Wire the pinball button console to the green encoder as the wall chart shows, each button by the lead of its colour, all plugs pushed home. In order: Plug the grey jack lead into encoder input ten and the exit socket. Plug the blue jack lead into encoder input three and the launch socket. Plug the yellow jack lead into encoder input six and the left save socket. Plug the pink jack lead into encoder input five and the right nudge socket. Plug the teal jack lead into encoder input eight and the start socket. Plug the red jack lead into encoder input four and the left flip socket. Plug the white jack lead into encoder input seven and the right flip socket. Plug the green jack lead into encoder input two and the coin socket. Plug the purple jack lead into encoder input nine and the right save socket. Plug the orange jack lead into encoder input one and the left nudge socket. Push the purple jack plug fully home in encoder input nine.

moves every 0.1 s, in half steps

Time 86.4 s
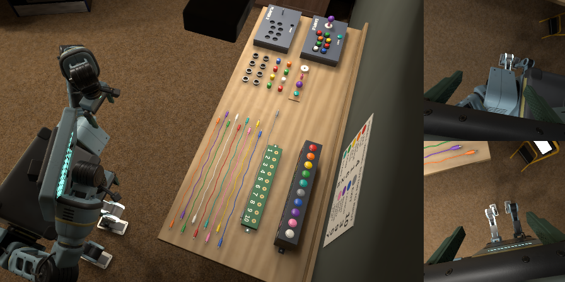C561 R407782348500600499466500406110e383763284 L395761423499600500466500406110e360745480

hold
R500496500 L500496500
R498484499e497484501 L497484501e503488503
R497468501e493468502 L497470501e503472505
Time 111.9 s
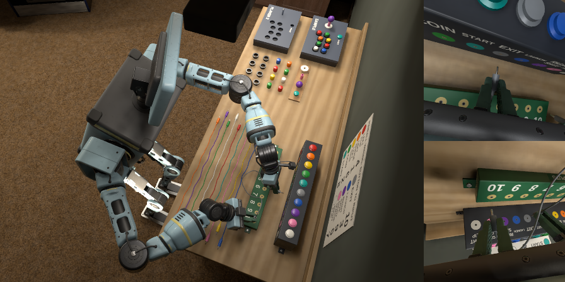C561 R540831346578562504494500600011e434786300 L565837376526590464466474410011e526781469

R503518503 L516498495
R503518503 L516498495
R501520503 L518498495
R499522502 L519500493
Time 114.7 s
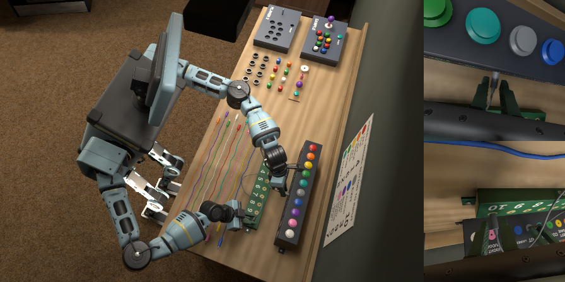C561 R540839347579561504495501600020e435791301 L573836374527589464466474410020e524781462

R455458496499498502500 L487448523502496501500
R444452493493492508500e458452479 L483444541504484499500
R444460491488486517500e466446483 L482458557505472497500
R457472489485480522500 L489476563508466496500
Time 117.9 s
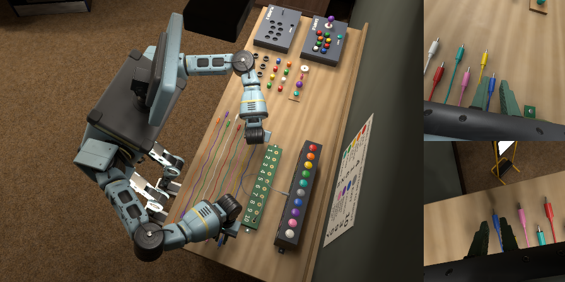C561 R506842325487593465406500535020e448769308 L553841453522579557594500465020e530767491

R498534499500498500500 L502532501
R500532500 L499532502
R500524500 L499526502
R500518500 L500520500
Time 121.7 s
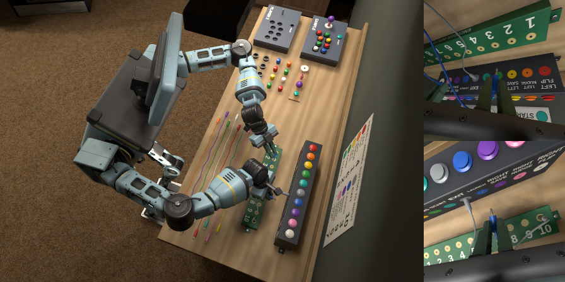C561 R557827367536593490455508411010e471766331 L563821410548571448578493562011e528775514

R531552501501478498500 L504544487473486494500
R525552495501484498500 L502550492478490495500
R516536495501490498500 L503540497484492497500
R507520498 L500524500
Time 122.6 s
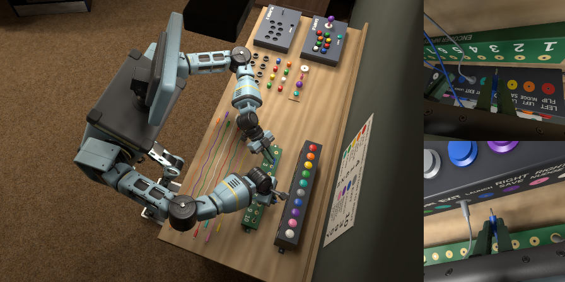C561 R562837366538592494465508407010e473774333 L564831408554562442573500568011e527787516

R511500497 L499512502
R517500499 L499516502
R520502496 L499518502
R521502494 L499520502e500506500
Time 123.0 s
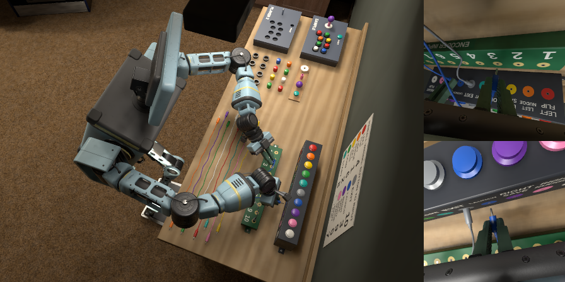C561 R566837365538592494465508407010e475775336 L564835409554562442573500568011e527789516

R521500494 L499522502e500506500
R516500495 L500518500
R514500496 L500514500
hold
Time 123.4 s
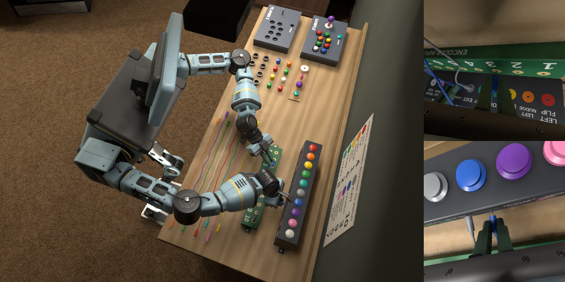C561 R569837364538592494465508407010e477776339 L564838409554561442573500568011e527791516

R505500497
hold
hold
hold
hold
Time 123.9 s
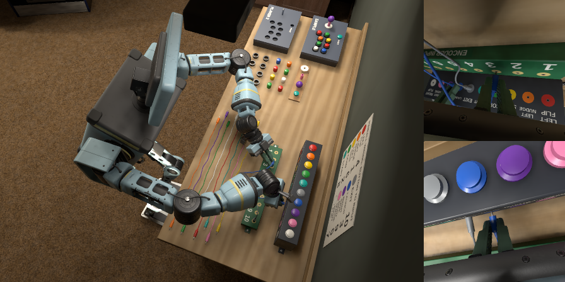C561 R569837364538592494465508407010e477776339 L564838409554561442573500568011e527791516

L500510500
R504500499 L500518500
R512500495 L500526500
R521500492 L500532500
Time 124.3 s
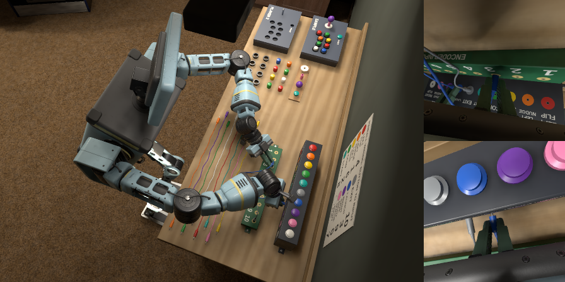C561 R570837364537593494465508407010e477777340 L564840409555560442573500568011e527793516

R526502489 L500534500
R528502490 L500538500
R524502491
R522502490 L499536502
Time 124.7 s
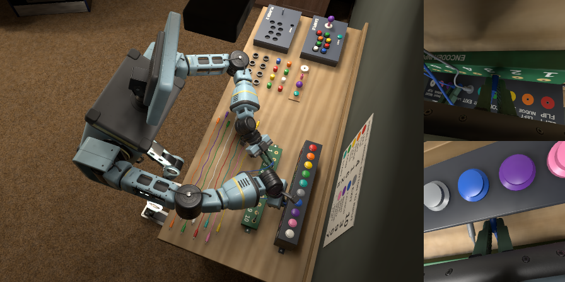C561 R571837364536593494465508407010e479778343 L564840409556559441573500569011e526794516

R510500495 L499518502
R498500499 L499500502e505480497
R496500501499500496500 L499496502e504478499
R496500501 L499496502502500501500
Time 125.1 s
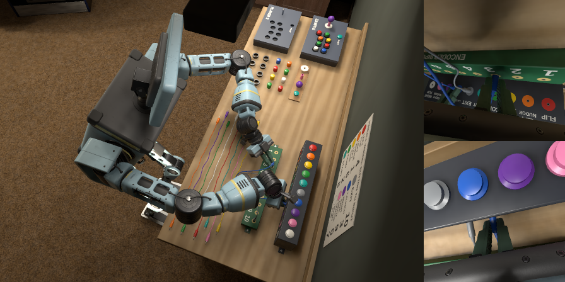C561 R571837363538592495465509407010e477777340 L564840409553562442573501568011e527792516

hold
hold
R496500501500500500510 L499496502500500500510
hold
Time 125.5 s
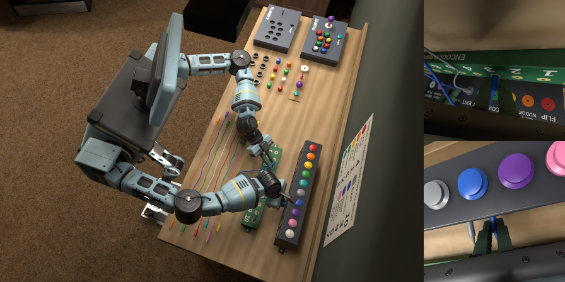C561 R571837364539592495466509407017e477777340 L564840409553561442573501568021e527792516

hold
hold
R496484501 L493486508
R485456502499502502500 L478466524
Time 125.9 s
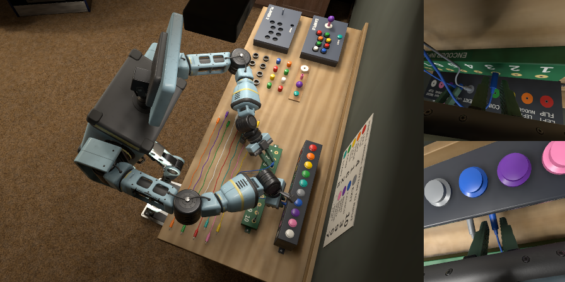C561 R569834364538592494465509407020e477776339 L562837410553561442573501568021e527791517

R469442499497510501500 L466452542506502500500
R455450490496522499500 L462452555514510502500
R449466482494530498500e479454473 L470464556524516505500
R452484481494534500500e481466479 L483482547529520507500
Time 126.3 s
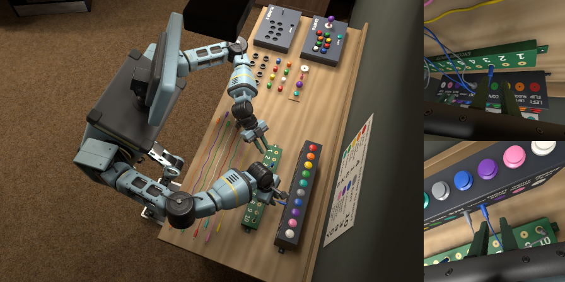C561 R560824361537591484449506414020e472767333 L555828422547569446579494561021e524782527

R454492479494536500500 L491492541532522506500
R455496477493536502500 L496498541532522506500
R452492479492534500500 L496496539531520508500
R452494481492534500500 L496498539531520508500e497468501
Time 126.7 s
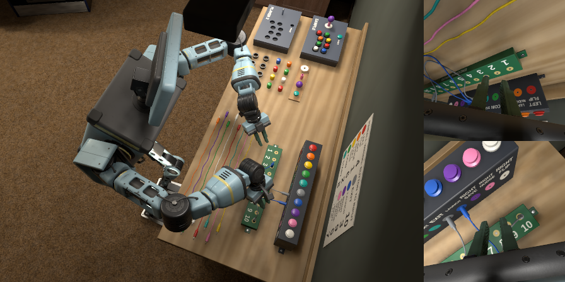C561 R551823357533590472431502428020e469762330 L554827429537581455587486547021e523774530

R452494479494536500500 L496498539532522506500e498470499
R452496479494536500500 L496500541532522506500e499476497
R452500481491536501500 L496500541532522506500e500478494
R453500481492536500500 L496500539532522506500
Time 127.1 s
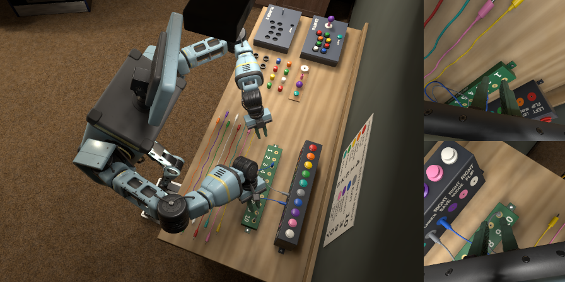C561 R539822352522588457412499452020e467759328 L553827439526592472595481525021e522768529

R452506481494536500500 L498504541531522508500
R450510478494536500500 L498506541531520508500
R452512481494534500500 L498510541532520506500
R451514483494534500500 L498512541532522506500
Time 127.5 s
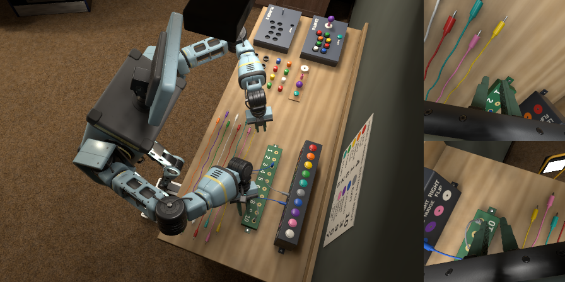C561 R529824348512586450403498474020e466759326 L552828447519598489598482507021e523766527

R449520482491536501500 L498514541532522506500
R451526483491536501500 L498516541532520506500
R451530483494534500500 L498522541532520506500
R451534483494534500500 L498526539530522505500
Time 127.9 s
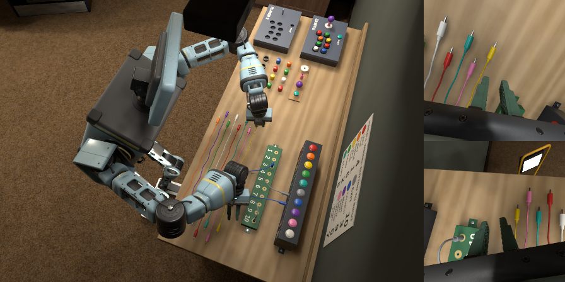C561 R517830344496582443400498505020e465761324 L552833457514598512598488484021e524765524

R451536483494536500500 L500528542530522505500
R450536484492536500500 L500528542532522506500
R454534486492532500500 L499526537530520505500
R464528487496526501500e496512492 L499520529524514505500
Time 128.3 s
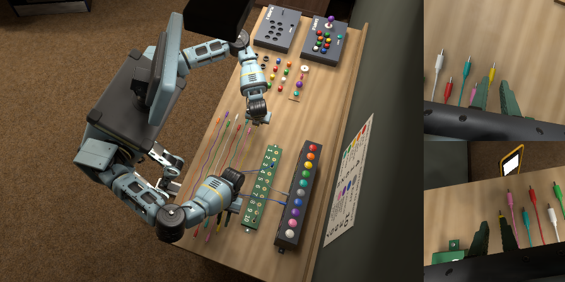C561 R506838340481579442405499530020e464766322 L552839466513594531594497467021e525766521

R475518492498518499500 L500512519516510503500e504496489
hold
R498502499 L499500502
hold
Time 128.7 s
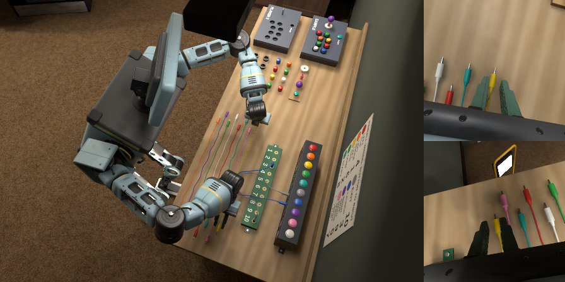C561 R504839339478579442406500535020e464767322 L551840468514593535593500464021e526766519

hold
R500514500500498500500 L500514500
R498528499500496500500 L499528502500498500500
R498534499500496500500 L499534502
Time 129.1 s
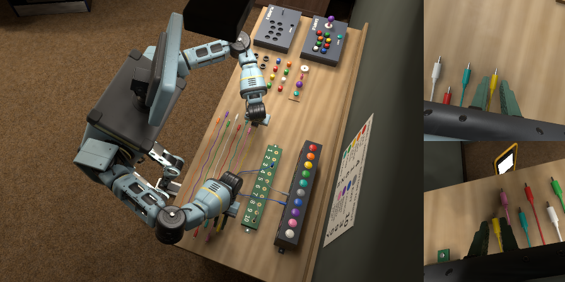C561 R504843339479579442406500533020e464769322 L551844468513593535594500465021e526767519

R500530500500496500500 L500532500
R500526500 L500526500
R500520500 L502518501
L500510500
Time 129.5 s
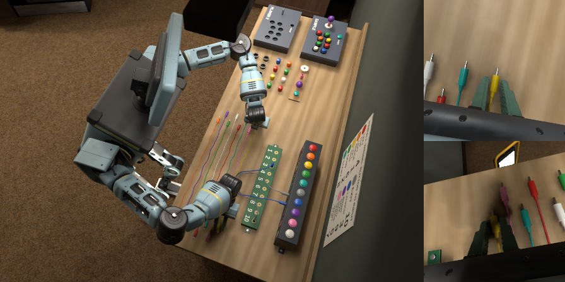C561 R504848339480579442405500532020e465772322 L551849468513593535594500465021e527770518

hold
hold
R500504500500500500479 L500504500499500502480
hold
hold
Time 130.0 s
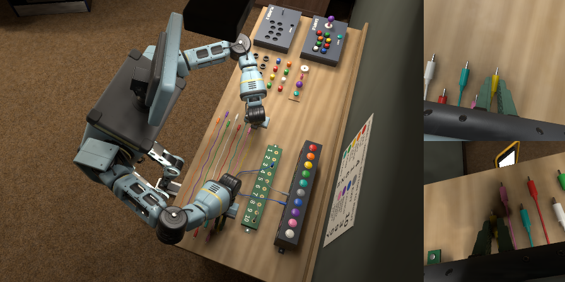C561 R504848339480579441405500532011e465772322 L551849468513593535594501465011e527770518

hold
hold
hold
R507474513506506494500 L499478489499508497500
R513446525513510485500 L496450478499516497500
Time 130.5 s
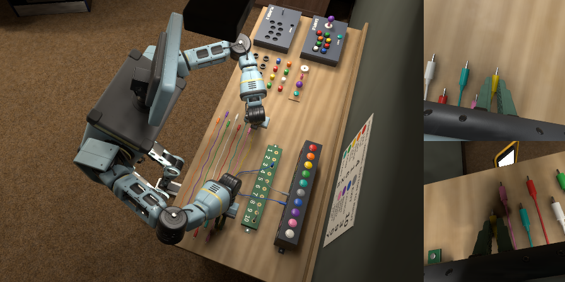C561 R504848340480579442405500532010e465771322 L551848468513593535593501464011e527770518

R519430533517514480500 L496430467500522500500
R522432538520516477500e491480495 L497428461502528501500e498458480
R530448539520516475500e489472495 L505442456502532501500
R535466536521518473500 L512460454500532500500
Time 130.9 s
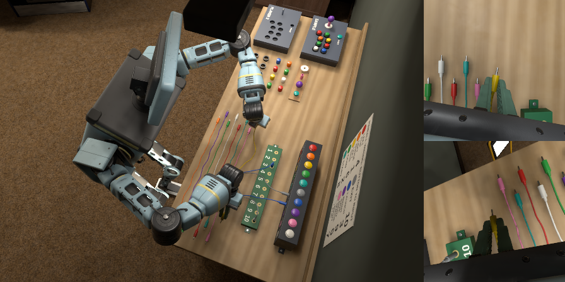C561 R510832348490590457411511545010e462764320 L551833459521593531583499445011e526762515

R537478535520518475500 L516476455499532502500
R540480533521518473500 L521478452500534500500
R538488533523518474500 L523488453502534501500e504490466
R540490533522516476500 L523492453500532500500e504492468
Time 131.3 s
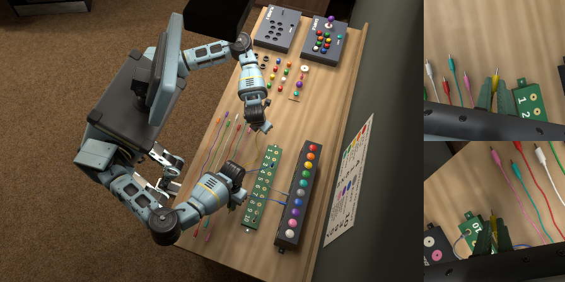C561 R518828356503596472422520559010e460764319 L555828449528593525567500425011e527760509

R542490534520516475500 L523492453500532500500e502492473
R540492531520518475500 L523494455500534500500e503500476
R540490531521518473500 L523490453500534500500e503502476
R540488531521518473500 L524490451500532500500e502498473
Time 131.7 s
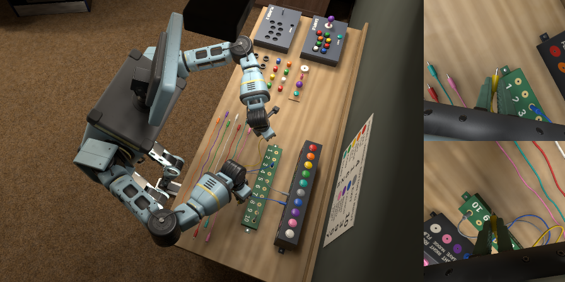C561 R527826363519597487435523572010e460765318 L560826438533593517546500411011e528759503

R540490531521516473500 L521492452500532500500
R541488530521516473500 L523492453500532500500
R540488531520518475500 L521494452500534500500
R540488531520518475500 L521492452500534500500
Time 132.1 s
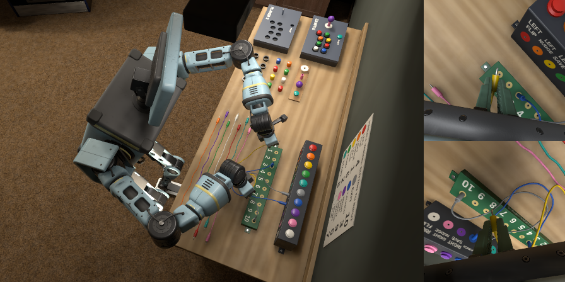C561 R536824370537593498450522584010e460768317 L565825428536593509522500402011e528759497

R542488532521516473500 L521492452500534500500
R541486530521516473500 L521492452500532500500
R541488530521518473500 L521494452500532500500
R540490527521518473500 L523500455500534500500
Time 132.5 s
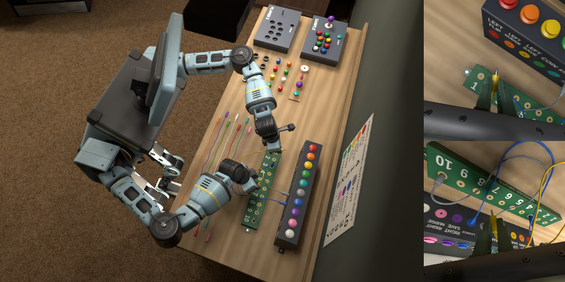C561 R544821376553585505463517591010e461772318 L570823418537593500500500400011e529761491

R538498526521518473500 L526510458500534500500
R535508523520518475500 L527524460500532500500
R526530517520516477500 L527540469500526500500
R517548512517514478500 L524552478500522500500
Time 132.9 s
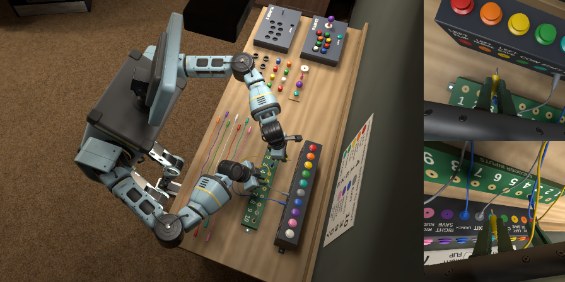C561 R552823382571570510480507598010e462780319 L576828409536593490474500404011e529766485

R509552505514510481500e492552498 L521550488500516500500
R504542499510508488500 L514538494498512499500
R501524498504504493500 L507520498
R498510499
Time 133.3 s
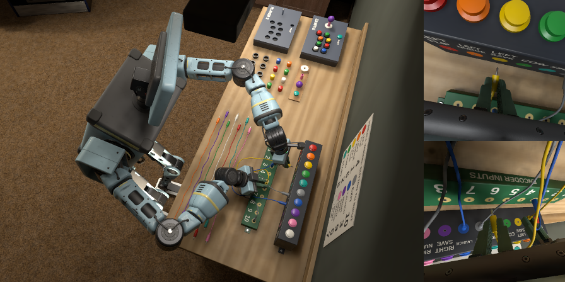C561 R554832383578562510486501599010e461790318 L579837407535593486465499406011e530772483

R498500499500500500500
hold
L500500500
R502500501
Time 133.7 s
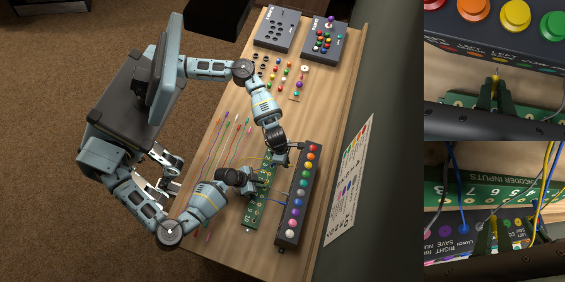C561 R553832383578562510486501599010e461790318 L579836407535593486465499406011e530771483

R502506501
R503512499
R503518499 L505500497
R503522499 L513500493
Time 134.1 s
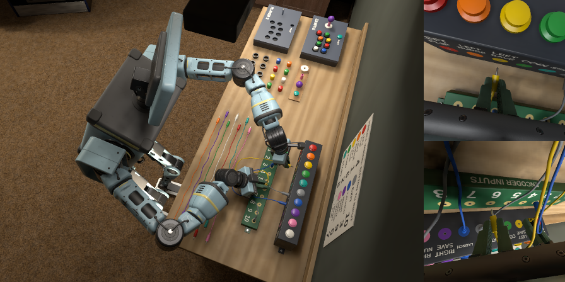C561 R554834383578562510486501599010e461791319 L580836407535593486465499406011e530772483

R503526499 L519500491
R500530500 L524500491
R500534500 L526500489
R500544500 L531500489501500498500
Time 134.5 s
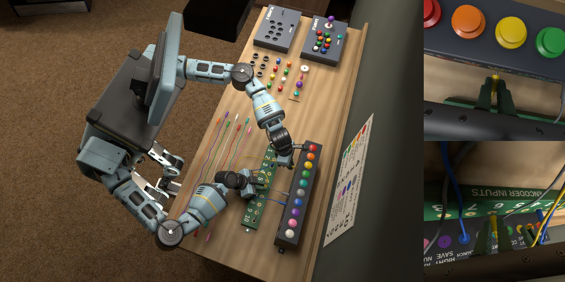C561 R554839383578561511486501599010e460795319 L583836405534593486465499406011e529773478

R501538498e503512505 L531500489
R501542498 L531500489
R500538500 L526500491
R500534500 L523500493
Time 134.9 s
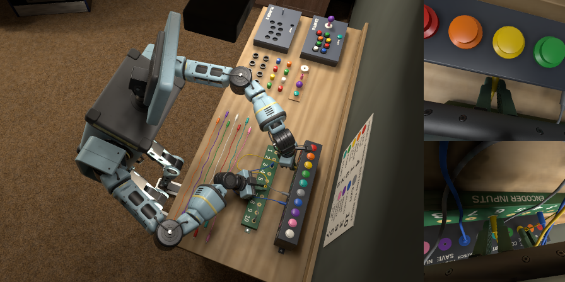C561 R554840383581558510486501599011e460797319 L586836404533594488465500406011e528775475

R500516500 L511500497
R500500500 L499500502
R500494500 L495500503
hold
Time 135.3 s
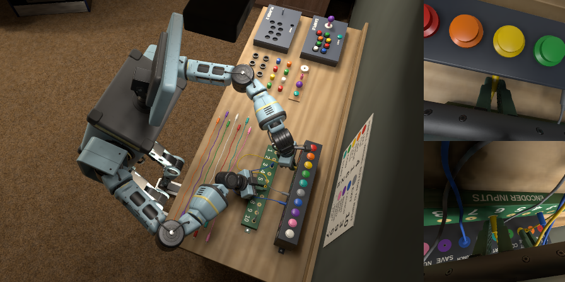C561 R554840383578562511486500599011e461795319 L586837404535593487465500406011e529774478

hold
R503494499501502498510 L496500501502500501510
L496500501502500501509
R498500499500500500500
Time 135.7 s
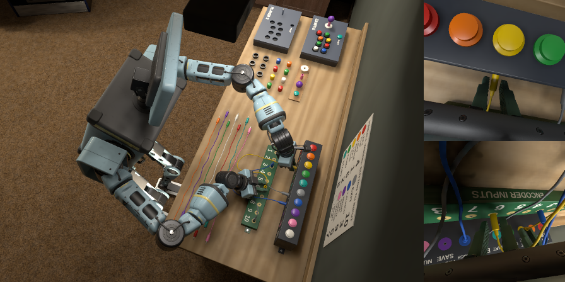C561 R554840383578562510487500599021e461795319 L585837404535593487465500406021e529774478

hold
R496498501 L499496502
R478478497 L492472504
R454456492497498501500e477470472 L480446510500498500500
